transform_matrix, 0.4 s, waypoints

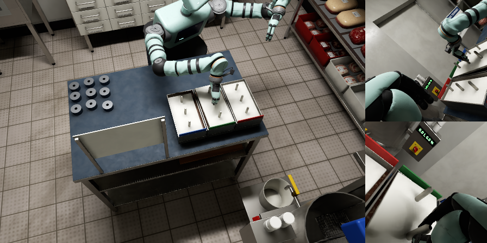R 681 -202 977, -7 -1 -100, 79 -61 -5, 1, tips 13 29 104, 13 48 105, 5 38 53. L 585 194 1117, 27 -34 -90, -55 71 -44, 24, tips 12 -21 105, 18 -57 105, 4 -57 105. Base. Camera 1218 -751 2075, -42 28 -87, 55 83 0
right matrix: 0.609 0.790 -0.071 0.681 0.791 -0.611 -0.009 -0.202 -0.050 -0.050 -0.997 0.977; gripper: 0.001; thumb: 0.013 0.029 0.104; index: 0.013 0.048 0.105; middle: 0.005 0.038 0.053
left matrix: -0.788 -0.553 0.272 0.585 -0.616 0.710 -0.340 0.194 -0.005 -0.436 -0.900 1.117; gripper: 0.024; thumb: 0.012 -0.021 0.105; index: 0.018 -0.057 0.105; middle: 0.004 -0.057 0.105
base: 0.000 0.000 0.000

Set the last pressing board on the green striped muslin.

right matrix: 0.610 0.791 -0.055 0.681 0.792 -0.611 -0.012 -0.202 -0.043 -0.036 -0.998 0.975; gripper: 0.000; thumb: 0.014 0.041 0.100; index: 0.015 0.035 0.100
left thumb: 0.013 -0.022 0.105
